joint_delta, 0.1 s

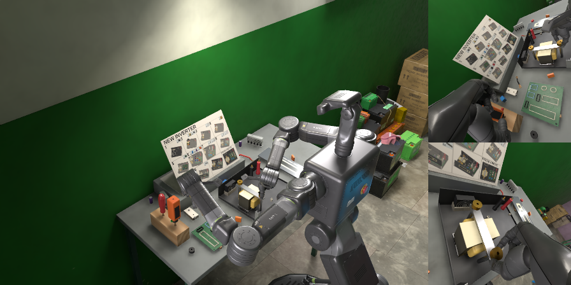R joints 85 -11 -103 103 71 -115 163, 298 72 116, 0 0 -100, 66 -76 0, 10, tips 17 30 124, 15 65 125, 7 45 63, -10 43 56, -22 41 51. L joints 77 97 -66 108 113 -68 -31, 357 431 273, 0 0 -100, -75 66 0, 20, tips 17 -22 107, 17 -72 108, 6 -43 74, -10 -40 66, -21 -39 59. Torso joints 362. Base. Camera -526 1189 1375, 58 -57 -57, -70 -71 -1

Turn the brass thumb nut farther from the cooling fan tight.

R499498501496502498501490t500511497i501486496m500500500r500499501l501499501 L500500500500500500500501t500500500i500500500m500499500r500500499l500500500 B500500500
